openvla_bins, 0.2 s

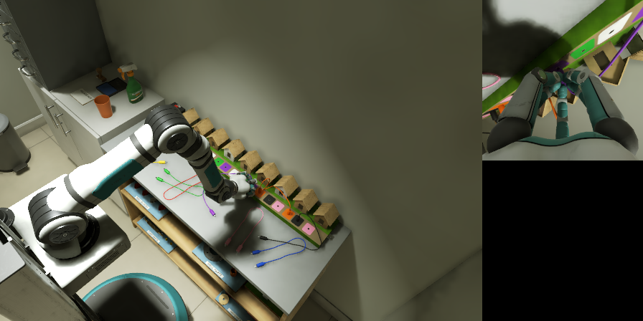R 38 100 1411, 49 -4 87, 45 -84 -29, 10, tips 0 -11 145, 10 -3 144, 9 10 145, -8 11 146, -11 -3 144. Base. Camera 1203, 6 -64 -77

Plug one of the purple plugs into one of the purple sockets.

128 129 129 127 127 129 0 128 128 128 128 128 128 128 128 128 128 128 128 128 128 128 128 128 128
